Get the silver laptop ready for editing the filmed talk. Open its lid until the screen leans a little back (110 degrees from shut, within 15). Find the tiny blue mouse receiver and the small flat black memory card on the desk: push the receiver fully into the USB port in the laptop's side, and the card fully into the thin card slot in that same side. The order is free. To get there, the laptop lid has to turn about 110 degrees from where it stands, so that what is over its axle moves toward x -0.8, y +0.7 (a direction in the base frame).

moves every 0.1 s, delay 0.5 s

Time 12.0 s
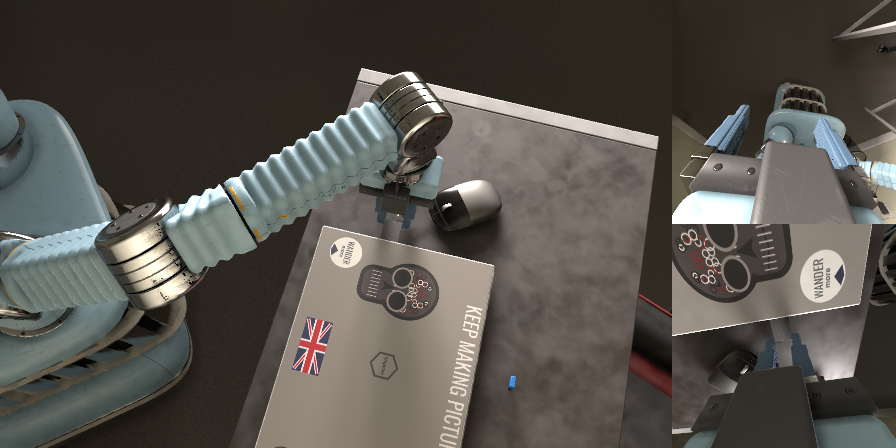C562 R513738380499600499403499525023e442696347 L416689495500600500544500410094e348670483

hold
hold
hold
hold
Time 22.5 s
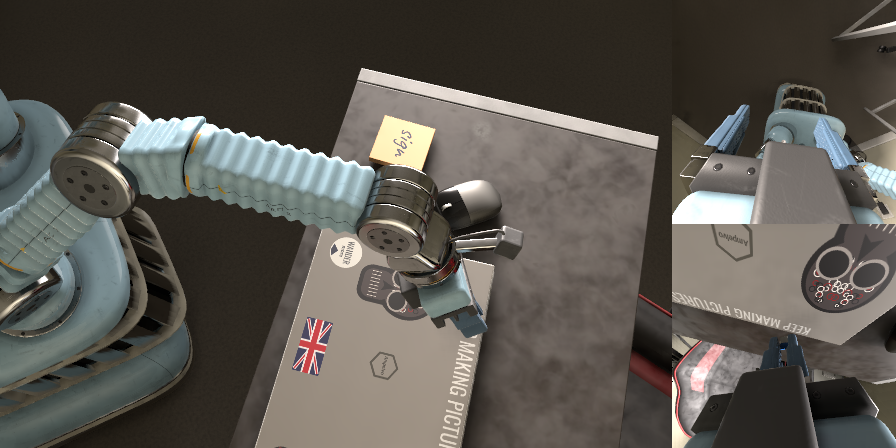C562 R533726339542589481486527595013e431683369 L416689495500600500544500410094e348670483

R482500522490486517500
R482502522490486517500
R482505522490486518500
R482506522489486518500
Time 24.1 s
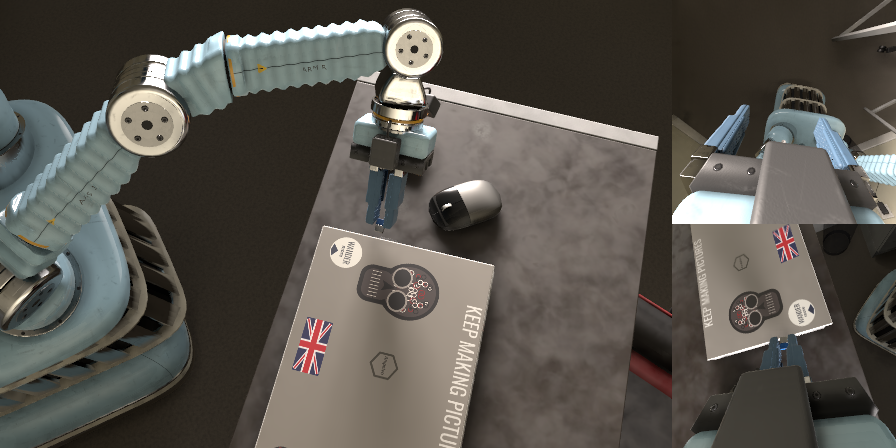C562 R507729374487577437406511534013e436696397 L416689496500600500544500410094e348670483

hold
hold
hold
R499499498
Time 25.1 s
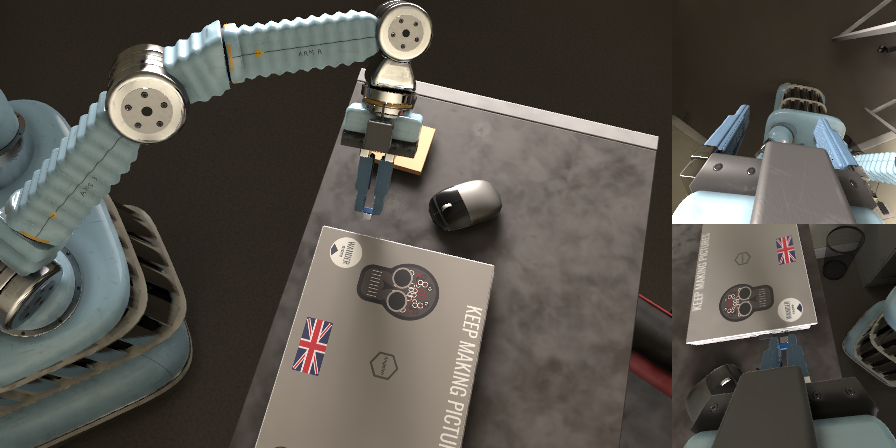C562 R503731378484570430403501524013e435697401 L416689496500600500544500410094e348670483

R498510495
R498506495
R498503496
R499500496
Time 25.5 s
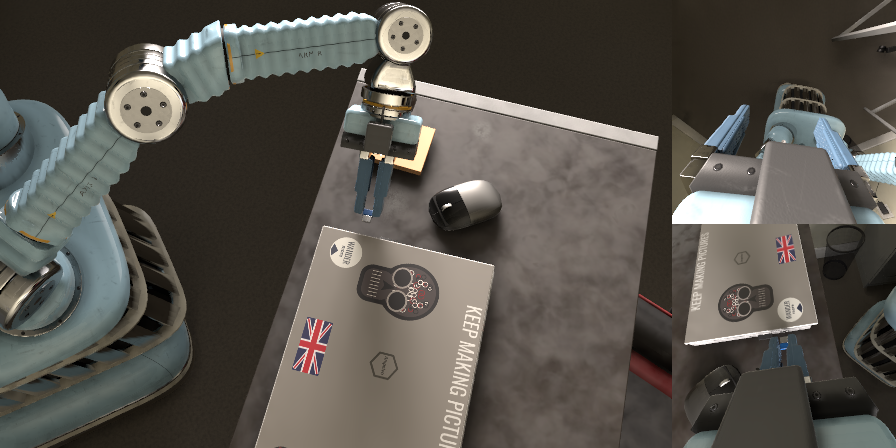C562 R503732378484570430403502524013e435697401 L416689496500600500544500410094e348670483

R499499496
R498499496
R498499496
R498498496
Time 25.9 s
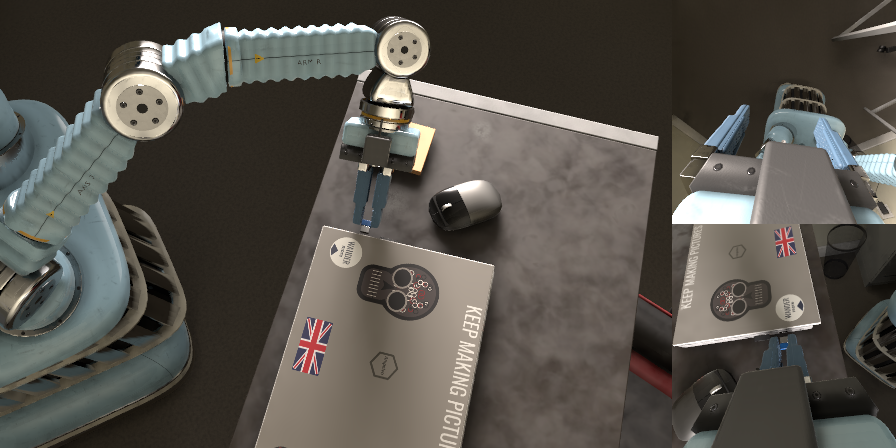C562 R503736376484570430403501524013e433696402 L416689496500600500544500410094e348670483

R498498496
R498499496
R498499495
R499499496500500501500
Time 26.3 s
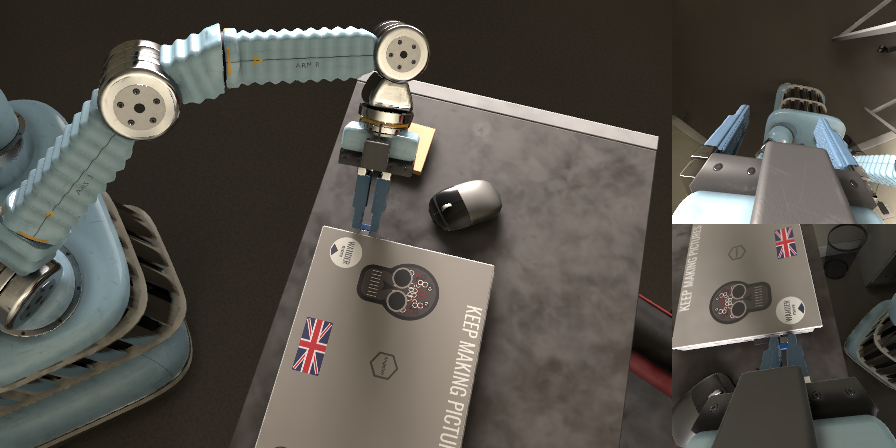C562 R503737375484570430403502524013e433695401 L416689496500600500544500410094e348670483

hold
hold
R499499498
R500499499499500500515
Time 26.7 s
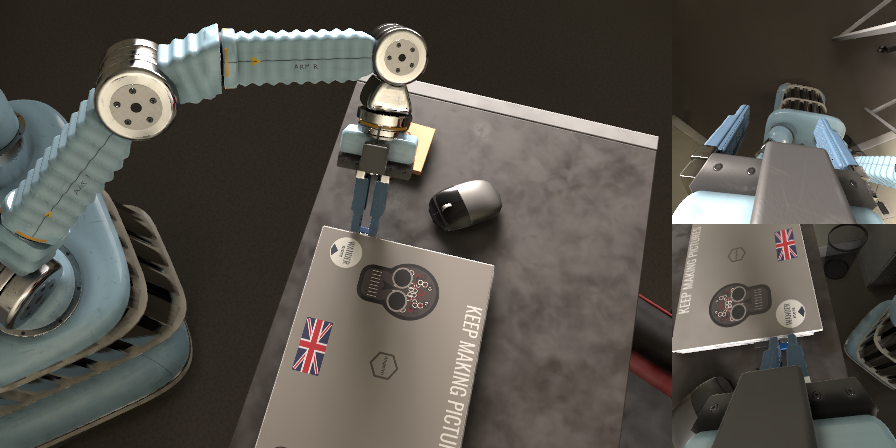C562 R502736374485570431403502523013e432694401 L416689496500600500544500410094e348670483

R500499499499500500507
R499499500
hold
R499498500
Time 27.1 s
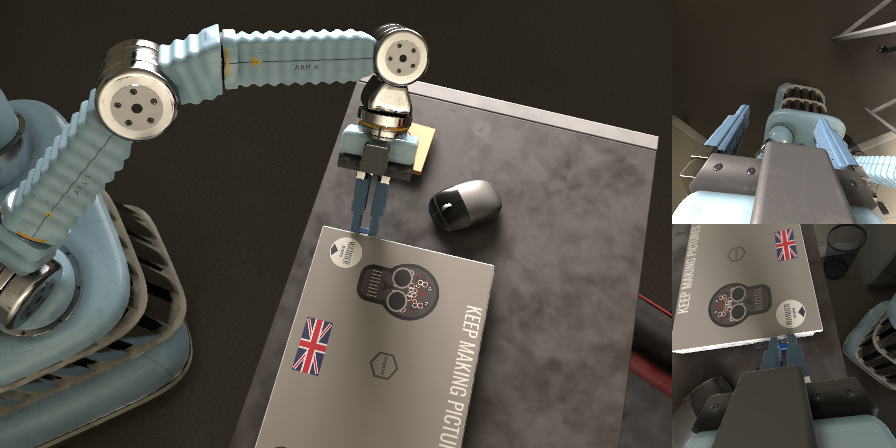C562 R502736374484571431403501523013e433694401 L416689496500600500544500410094e348670483

R500495502
R500492504
R501490505501498501500
R501489505502496503500
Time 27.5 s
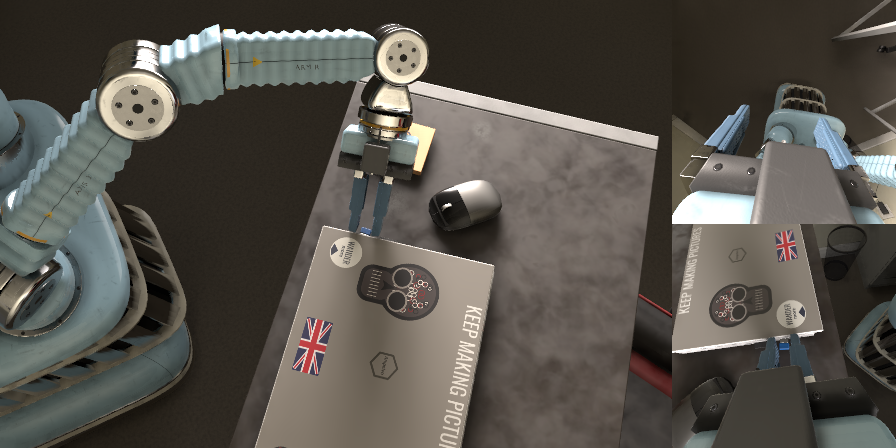C562 R502736374484570430403501523020e433695401 L416689496500600500544500410094e348670483

R500490502503492507500
R499492500504488510540
R499493498505485512540
R499493498505484513540
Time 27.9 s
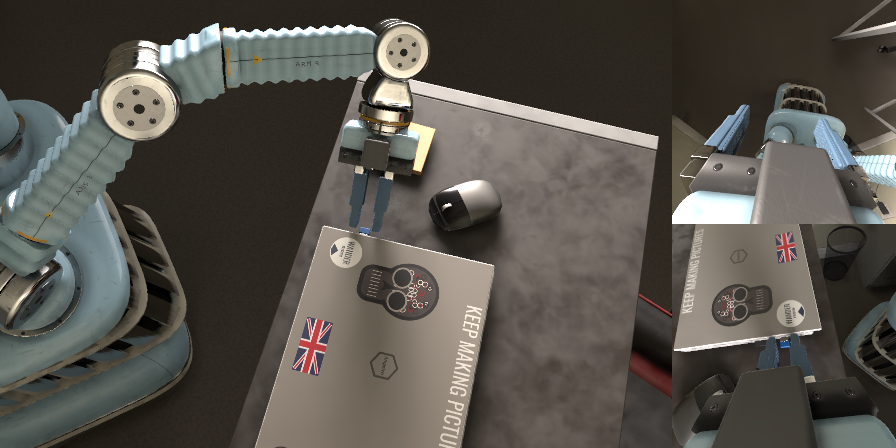C562 R502735375484570430403501523020e433695401 L416689496500600500544500410094e348670483

R499493497505485513540
R499494498505485513540
R499494497505485513527
R499494497505484513500
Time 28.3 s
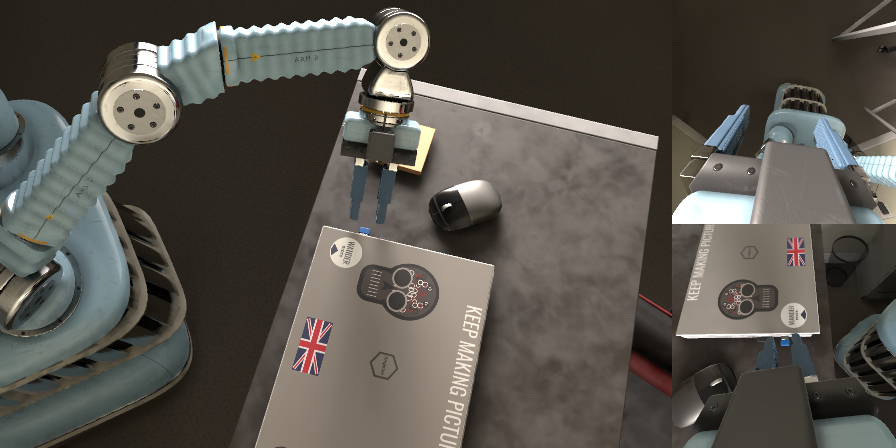C562 R503731376485572432401489510031e433695400 L416689496500600500544500410094e348670483

R499494497505484512500
R499494497505485512500
R498496497505485512500
R498499496505485513500
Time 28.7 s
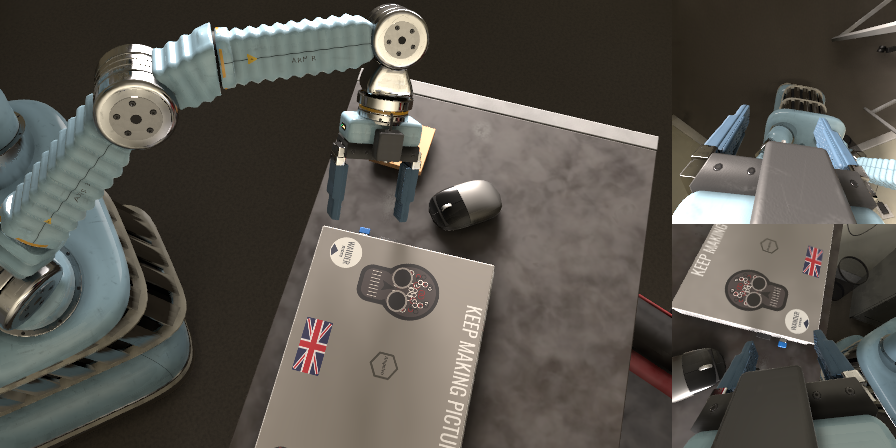C562 R503729375487574434405471487088e433692396 L416689496500600500544500410094e348670483

R498500496505485513500
R498500495505485513500
R498500495505485512500
R497500495505485512500
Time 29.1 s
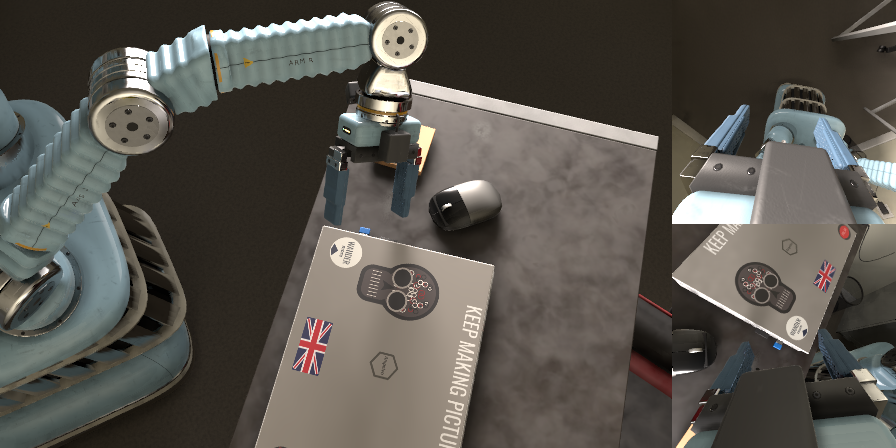C562 R503728374488576436417457465094e432690393 L416689496500600500544500410094e348670483

R497501495505484513500
R498501495505484513500
R498501495505485512500
R498501495505486512500
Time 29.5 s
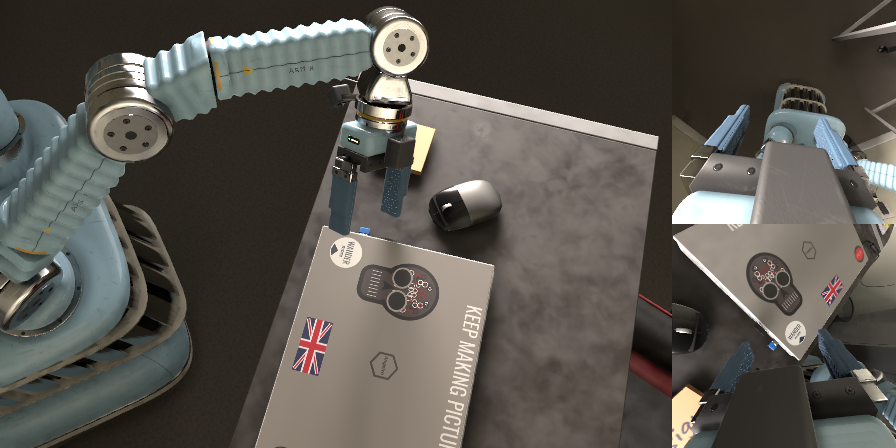C562 R502728373487578439436446445094e432689390 L416689496500600500544500410094e348670483

R497501494504489510500
R497501494503492507500
R497502494501495504500
R498502494
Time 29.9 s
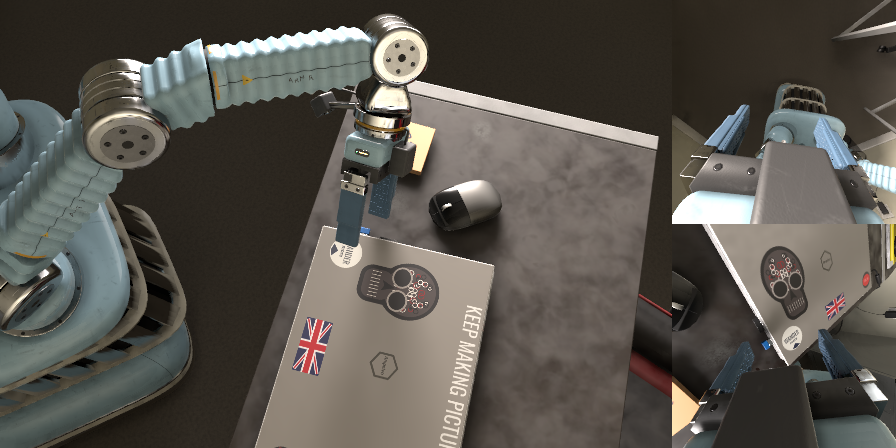C562 R502729371486580441460441429094e432687386 L416689496500600500544500410094e348670483

R498500495
R498499495
R498498495
R498499495
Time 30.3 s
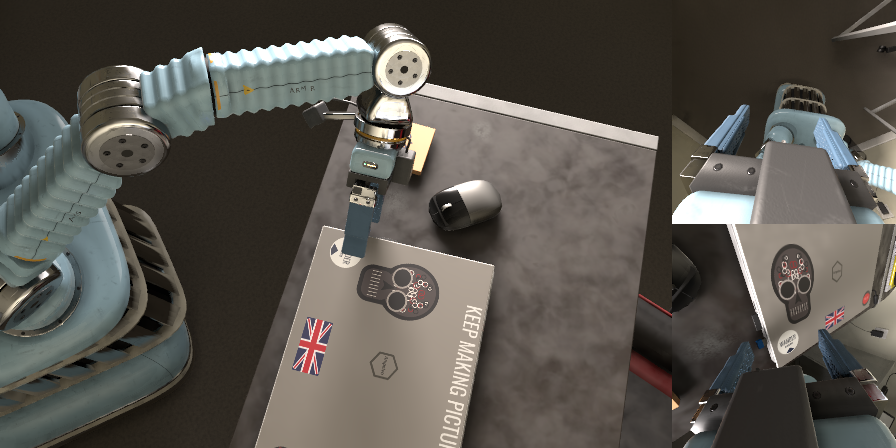C562 R501730368484581443479441422094e432686383 L416689496500600500544500410094e348670483

R497499494
R497499492
R497499492
R498499491
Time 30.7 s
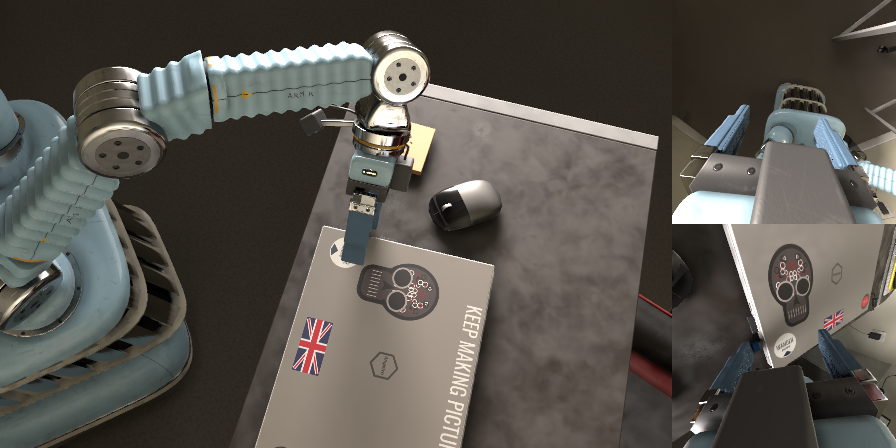C562 R500731366484581443480441422094e431685382 L416689496500600500544500410094e348670483

R498499491499501500500
R498499493
R498499494
hold
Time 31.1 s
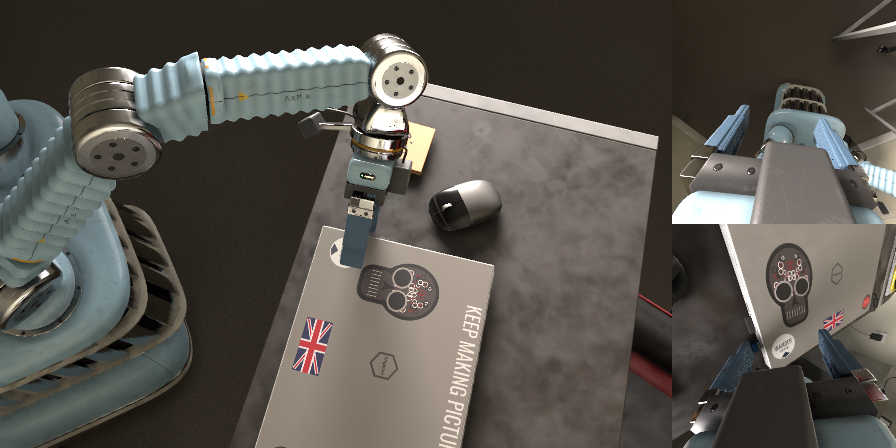C562 R500731366485581444480442421094e430684381 L416689496500600500544500410094e348670483

R498499494
hold
hold
R500497497
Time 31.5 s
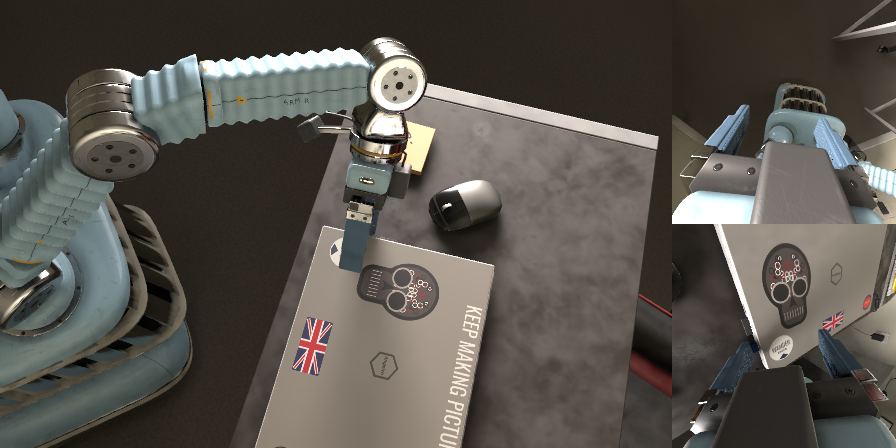C562 R500731365485582445480443421094e430684380 L416689496500600500544500410094e348670483

R504494501496500501500
R510491504494499500500
R517491506493497498500
R525491503490493496500
R533492498487491495500
R538492495484489493500
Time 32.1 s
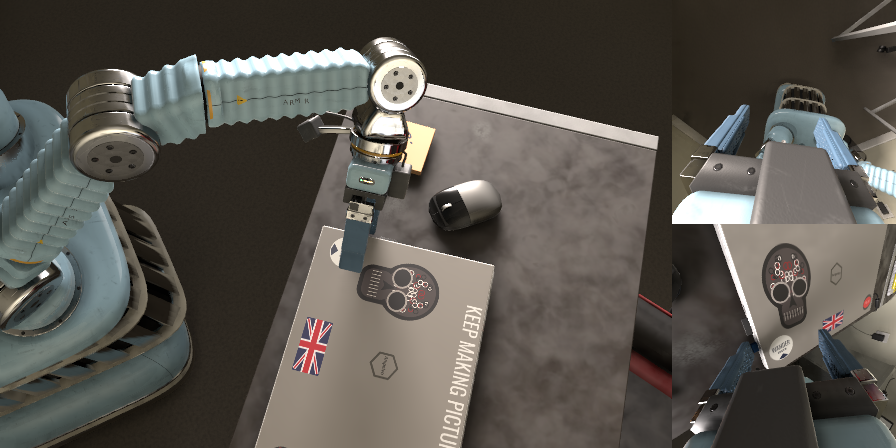C562 R500731365485582445480442421094e430684380 L416689496500600500544500410094e348670483

R540492495484488493500
R539491494484488493500
R538492494485489493500
R532495493488491494500
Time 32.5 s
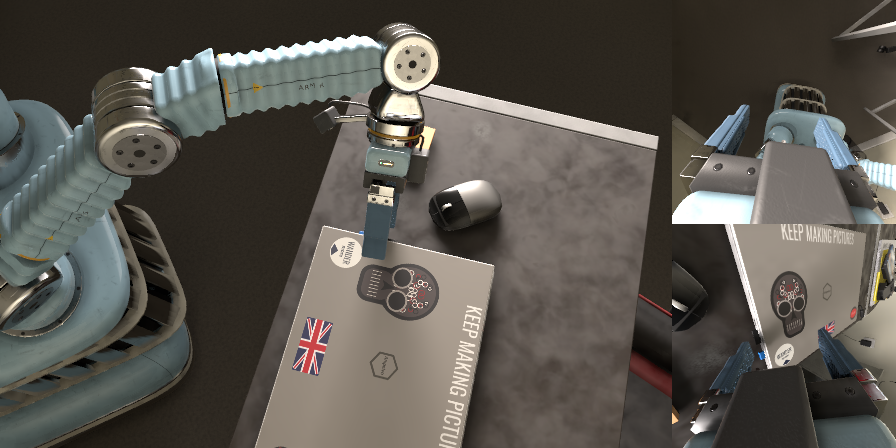C562 R508727366491575435482434427094e435689385 L416689496500600500544500410094e348670483

R525498492491493495500
R516500491
R508502492498498499500
R503501495
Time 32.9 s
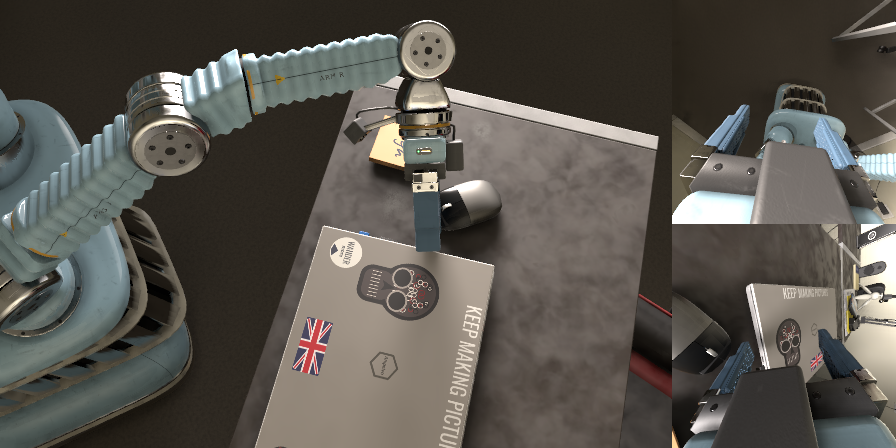C562 R524725364508560420486421440094e441699391 L416689496500600500544500410094e348670483

hold
R499499499
hold
hold
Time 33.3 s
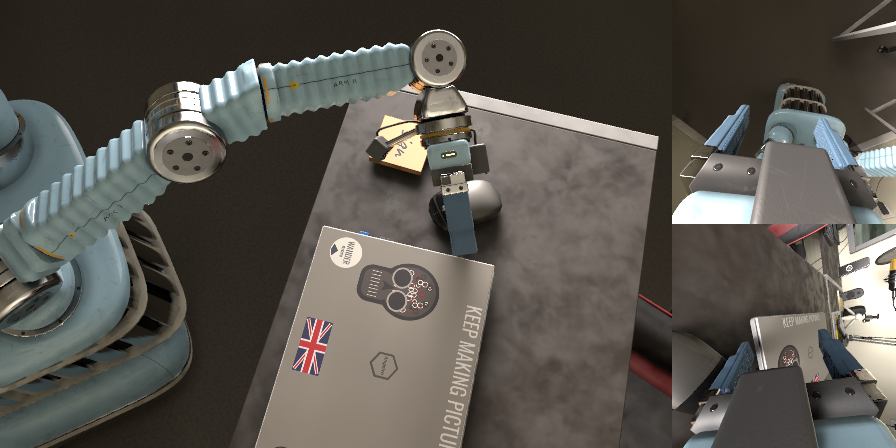C562 R533725361517551415486416447094e446705392 L416689496500600500544500410094e348670483

R498498497
R497498494500500499500
R497498493
R497498494
